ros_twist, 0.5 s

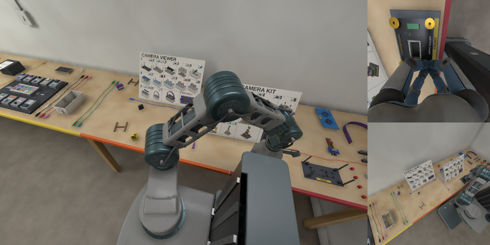R -280 -306 71, 0 0 -100, 68 73 0, 0, tips 0 -9 157, 9 0 158, 0 9 158, -9 0 158. Base. Head -74 50. Camera -38 90 749, 17 -62 -77, -96 -27 0

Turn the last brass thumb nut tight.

twist: {linear: {x: 0.000, y: -0.001, z: 0.021}, angular: {x: -0.01, y: 0.00, z: 0.08}}
gripper: {position: 0.000}
thumb: {thumb_x: 0.000, thumb_y: -0.002, thumb_z: 0.002}
index: {index_x: 0.004, index_y: 0.000, index_z: 0.003}
middle: {middle_x: 0.000, middle_y: 0.003, middle_z: 0.003}
ring: {ring_x: 0.000, ring_y: 0.000, ring_z: 0.004}
cmd_vel: {linear: {x: 0.000, y: 0.000}, angular: {z: 0.000}}
head: {pan: 0.00, tilt: 0.00}
